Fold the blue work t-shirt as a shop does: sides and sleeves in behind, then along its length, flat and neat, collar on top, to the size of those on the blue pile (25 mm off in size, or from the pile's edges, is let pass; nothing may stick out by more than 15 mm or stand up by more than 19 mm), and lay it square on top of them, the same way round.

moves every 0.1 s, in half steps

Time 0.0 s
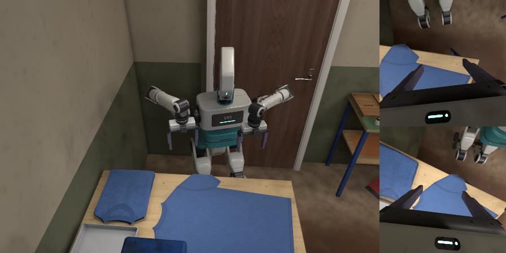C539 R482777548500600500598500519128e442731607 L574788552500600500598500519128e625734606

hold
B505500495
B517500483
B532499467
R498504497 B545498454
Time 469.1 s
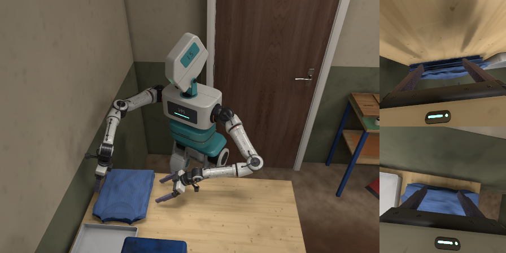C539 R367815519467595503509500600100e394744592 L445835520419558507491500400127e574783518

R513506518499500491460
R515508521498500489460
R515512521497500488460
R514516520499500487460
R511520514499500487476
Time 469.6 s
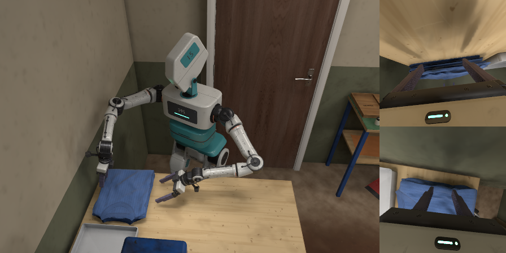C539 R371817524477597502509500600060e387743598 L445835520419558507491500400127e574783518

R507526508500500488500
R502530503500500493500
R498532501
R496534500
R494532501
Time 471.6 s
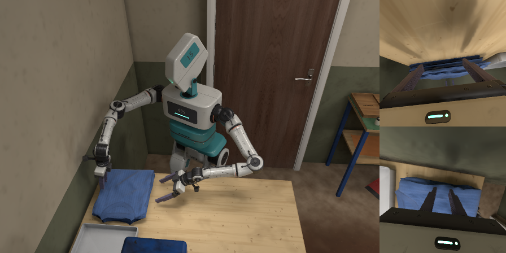C539 R370821521483598501509500600039e389747595 L445835520419558507491500400127e574783518

R502500457
R501510458
R500520468
R497524479
R493528488
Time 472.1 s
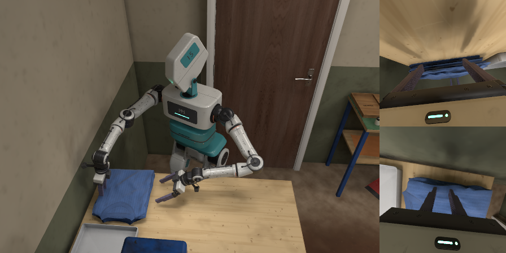C539 R370825512483599502509500600039e403754584 L445835520419558507491500400127e574783518

R492530495
R492532498
R493530500
R498520501
hold
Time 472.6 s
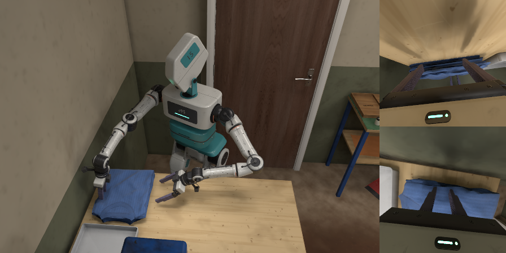C539 R369831512482598501509500600039e406759582 L445835520419558507491500400127e574783518

hold
R500502500
R500492500
R500478500
R500468500
R498462501500500500506
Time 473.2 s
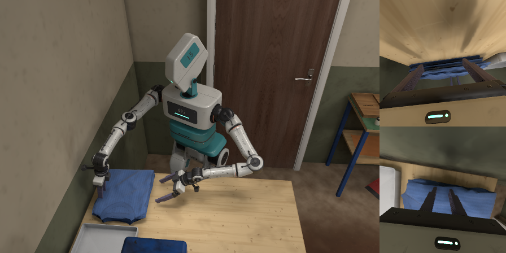C539 R369827512482598502509500600039e406757582 L445835520419558508491500400127e574783518

R500462504501500502500
R502464508501500506526
R505468516501500509500e457456530
R506470522501502509520 Le498492497
R507478528501502506500
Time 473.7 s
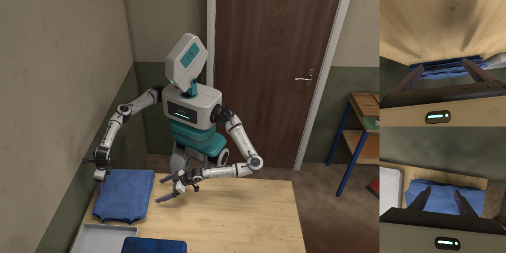C539 R370818515476597502509500600085e397747588 L445835520419557508491500400127e574782517

R511484526500500504500
R507490517
hold
hold
R500502500
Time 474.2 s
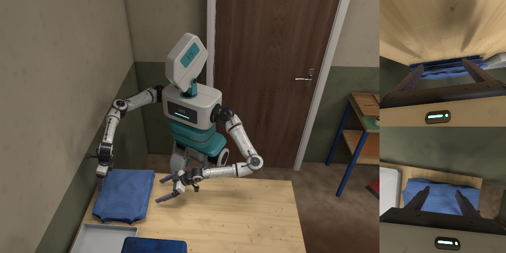C539 R371815519474597502509500600085e393744592 L445835520419558507491500400127e574782517

R498502501500500500484
R498506504501500497500
R495512508500500493471
R494518510499500491500
R494522510498500489478
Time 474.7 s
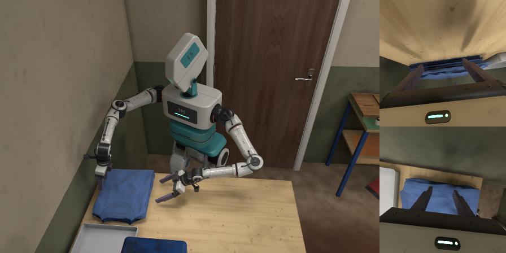C539 R370818520478598502510500600056e391745593 L445835520419558507491500400127e574782517

R497526506
R495530503500500496500
R496532500
R497532499
R498532501
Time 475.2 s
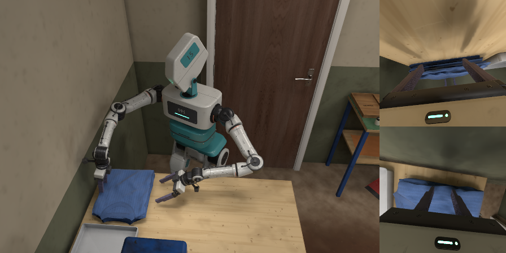C539 R369826521483598502509500600055e390750594 L445835520419558507491500400127e574782517

R497528499
R496526500
R497522499
R498514501
hold
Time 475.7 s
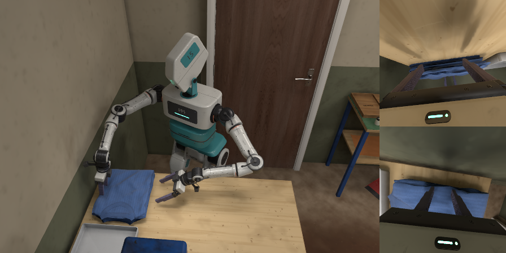C539 R369831521482598502509500600055e390753594 L445835520419558507491500400127e574782517

hold
R500506500
R500494500
R500480500
R500470500
R503466501
